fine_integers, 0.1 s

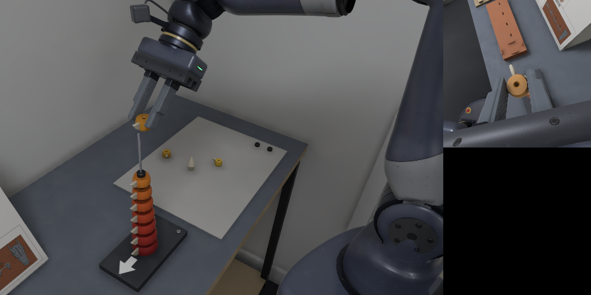R 401 300 330, -22 61 -76, 95 32 -2, 27. Base. Camera -69 516 661, 62 -51 -60, -58 -81 8
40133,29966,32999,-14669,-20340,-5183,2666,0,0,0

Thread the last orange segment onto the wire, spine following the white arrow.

40163,30919,32723,-14609,-20316,-5316,40,-2,2,2
